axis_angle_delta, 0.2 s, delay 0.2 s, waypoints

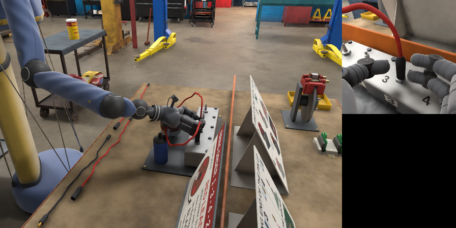R 668 -961 126, 93 -14 -35, -17 -98 -5, 30, tips 0 -26 159, 15 28 160, -15 25 159. Base. Camera 171 -1796 686, 35 80 -48, 91 -41 -1

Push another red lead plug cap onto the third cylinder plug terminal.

position: -1.5 -0.2 1.6; rotation: -0.92 -0.33 0.20 0.9; gripper: 3.4; thumb: 0.0 0.0 0.0; index: 0.0 -0.1 0.1; middle: 0.0 0.5 0.2
base: 0.0 0.0 0.0
